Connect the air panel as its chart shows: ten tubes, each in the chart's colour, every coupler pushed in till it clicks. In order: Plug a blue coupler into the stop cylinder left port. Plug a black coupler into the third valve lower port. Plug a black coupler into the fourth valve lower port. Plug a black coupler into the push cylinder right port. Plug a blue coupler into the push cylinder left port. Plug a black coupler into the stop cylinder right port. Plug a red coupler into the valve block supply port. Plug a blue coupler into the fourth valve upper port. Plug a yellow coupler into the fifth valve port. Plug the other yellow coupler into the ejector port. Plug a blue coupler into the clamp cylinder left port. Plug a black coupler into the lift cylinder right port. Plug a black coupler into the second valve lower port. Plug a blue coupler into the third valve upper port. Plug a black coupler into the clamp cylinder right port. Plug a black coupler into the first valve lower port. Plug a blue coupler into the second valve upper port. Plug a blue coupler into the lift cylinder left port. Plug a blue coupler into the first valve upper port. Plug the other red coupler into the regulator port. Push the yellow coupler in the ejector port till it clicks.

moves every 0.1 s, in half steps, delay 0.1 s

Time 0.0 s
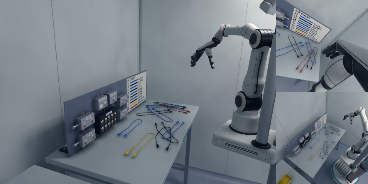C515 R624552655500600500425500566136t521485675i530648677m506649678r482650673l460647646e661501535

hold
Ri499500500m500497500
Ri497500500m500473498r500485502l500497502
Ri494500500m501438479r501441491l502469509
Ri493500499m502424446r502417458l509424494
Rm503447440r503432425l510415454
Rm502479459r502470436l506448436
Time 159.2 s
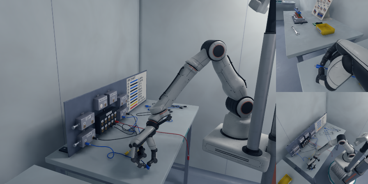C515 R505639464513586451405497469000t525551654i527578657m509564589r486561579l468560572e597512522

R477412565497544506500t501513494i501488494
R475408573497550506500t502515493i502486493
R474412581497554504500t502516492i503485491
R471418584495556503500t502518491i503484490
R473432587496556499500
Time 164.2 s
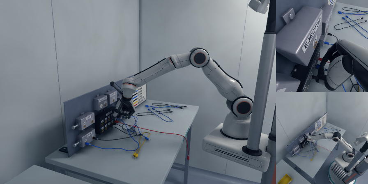C515 R462631576449586493540531586000t526552655i527578657m509564589r486561579l468560572e580525537

R493490503
R493490503
R493490503
hold
R491490503
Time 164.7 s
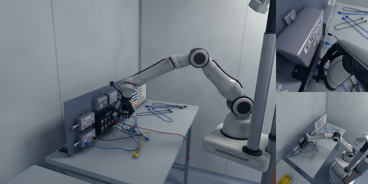C515 R462630576449586493540531586000t525552655i526578657m509564589r486561579l468560572e579526537

R489492502
hold
R489492502
R489490504
R489490504
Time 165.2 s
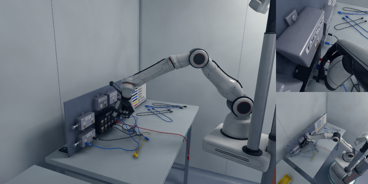C515 R461630576449586493540531586000t524553655i526579658m509564589r486561579l468560572e579526537

R487492504
hold
R491492503
hold
hold
R496496501t504512494i502487493
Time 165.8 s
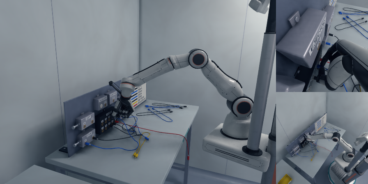C515 R460630576449586493540531586000t524553655i526579658m509564589r486561579l468560572e578527538

R500498500500500500500t501504498i500496498
R502498498t500499500i500501500
Rt500499500i500502500
Rt500498500i500502500
R504498499t500497500i500502500
R511494498t500493500i499508500m500499503r500499502l500499502
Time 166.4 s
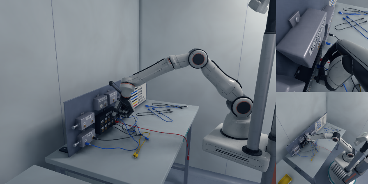C515 R460630576449586493540531586000t524551655i526581657m509564589r486561579l468560572e578526538

R517486497t500491500i499512499m500499508r500498506l500499504
R529478495t500495500i499508499m500499508r500495507l501498505
R536476492i499502499m499500509r500498508l502497508
R525484494i500499500m499500508l501498504
Rm500500507r500500506l500500502
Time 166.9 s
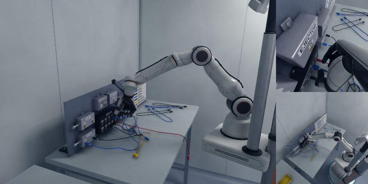C515 R466626575449586493540531586012t524543654i524591656m509562600r486557588l469557580e584521536

R502498500i500499500m500500503r500500503l500500502
Rm500500502r500500503
Rr500500502l500500502
Rl501500502
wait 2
Rl500499501
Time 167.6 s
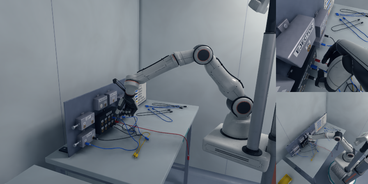C515 R466626575449586493540531586011t524543654i525591657m509562605r486557594l470556584e584521536

R504496501
hold
hold
R515488495t500494500i499505500
R526480488t500490501i499509500
R531474483502494500500
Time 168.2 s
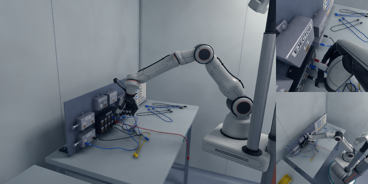C515 R469624574449586493540531586019t524538655i524596657m509562605r486557594l469556584e587519536

R532476479504490501500t500495500
R522484477508482501500
R512494478512476502500
R507502473513468504500
R506502466515460505500
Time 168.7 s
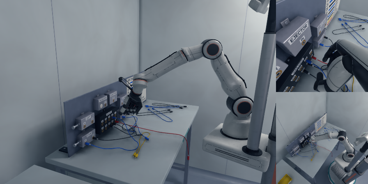C515 R474621567449585490521523595026t524533655i524600657m509562605r486557594l469556584e595513533

R506502463515454505500
R507504461515450505500
R507506457515446507500
R508506455513444506500
R508506453509444506500
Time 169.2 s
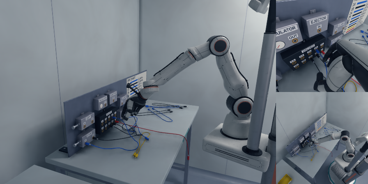C515 R475623555453586479473509596026t524533655i524600657m509562605r486557594l469556584e603509532

R508506455505446505500
R510508455503444505500
R510508455501444504500
R510510455501444504500
R510510455501444506500
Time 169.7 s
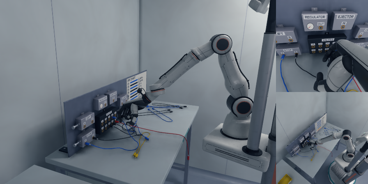C515 R477626541466586461428503569026t524533655i524600657m509562605r486557594l469556584e606508534

R510510455501444508500
R507508457501444508500
R510510455501444508500
R512514455499444506500
R510514455499444504500
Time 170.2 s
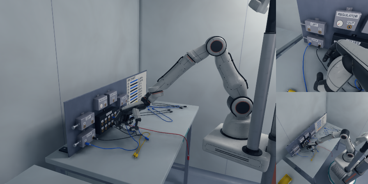C515 R481630527486585450403497522026t524533655i524600657m509562605r486557594l469556584e599511539

R511514457500444502500
R513514458500444502500
R513514458500444500500
R511516457500446498500
R511516457502446498500
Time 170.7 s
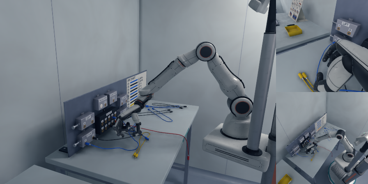C515 R486635514513586451405497469026t524533655i524600657m509562605r486557594l469556584e587520542

R512512464500454498500
R511510469500460498500
R510512477500468498500
R507514483500476498500
R504520489500486500500
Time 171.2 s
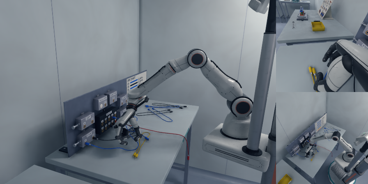C515 R489639507531587461422500438026t524533655i524600657m509562605r486557594l469556584e577528541

R503522492500492500500
R504516499498496500500
hold
hold
hold
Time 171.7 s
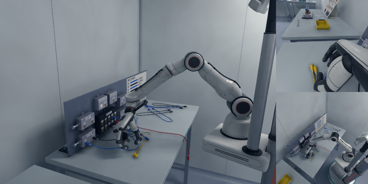C515 R490643506533587462424500435026t524533655i524600657m509562605r486557594l469556584e575531541

R514500480500502500500t500501500i500499500
R525504462500506500500
R530512454502508500500
R527518462502508502500
R519524473500508502500
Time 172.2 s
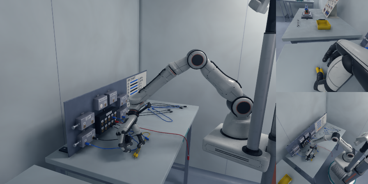C515 R495646498531587461421500439025t524534655i524599657m509562605r486557594l469556584e578527537

R511524484500506500500
R508524491
R504522499500502500500
R502516502
R502512500t500504500i500497500
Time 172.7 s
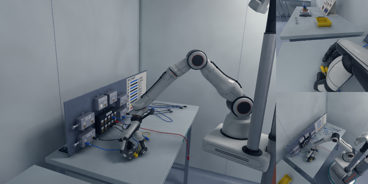C515 R496652495530587460419500441025t524534655i524599657m509562605r486557594l469555584e576528537

Rt500506500i500495500
Ri500495500
R504502501i501495500
Ri501495500
Rt500502500
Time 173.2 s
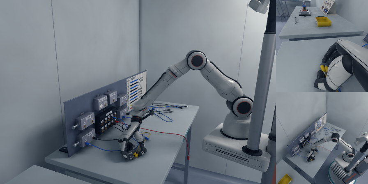C515 R496653495529587460419500441015t525540655i525592656m509562605r486557594l469555584e576529537

Rt500502500i500496500
Rt500503500i500496500
Rt499504500i500496500
Ri500496500
Rt499504500i500496500
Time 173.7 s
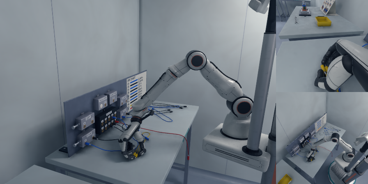C515 R496653495529587460419500441009t525544654i525586656m509562605r486557594l469556584e576529537

Ri500496500
Rt499504500i500496500
Rt499504500i500500501
Rt499501499i500498499
Rt500504498i501494497m500500497r500500497l501500497
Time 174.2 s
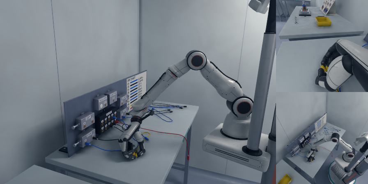C515 R496653495529587460419500441003t525548654i525583657m509562605r486557594l469556584e576529537

Rt501507497i502491496m500500495r500500496l501501496
Rt501508498r500500496
Ri501494498m500500495r500500496l501501496
Rt500507498i500494498m500500496r500500496
Ri501493498m500500496r500501496l501501497
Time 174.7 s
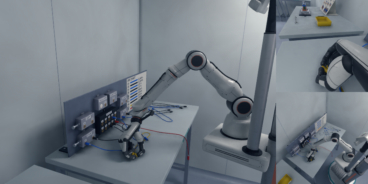C515 R496653495529587460419500441000t525551653i526579655m509562597r486557587l470557578e576529537

Rt500507498m500500496r500501496l500501497
Ri501492497m500500496r500501496l500501497
Rt501508497m500500496r499501496l500501497
Rm500501496r499501497l500501497
hold
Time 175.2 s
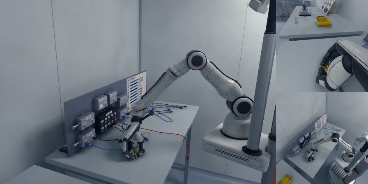C515 R496653495529587460419500441000t525551654i526578656m509562591r486558581l469559573e576529537

Rm500502498r500502498l500501499
hold
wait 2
R508494499500504500500
R513490496500510500500
R519492493498518502500
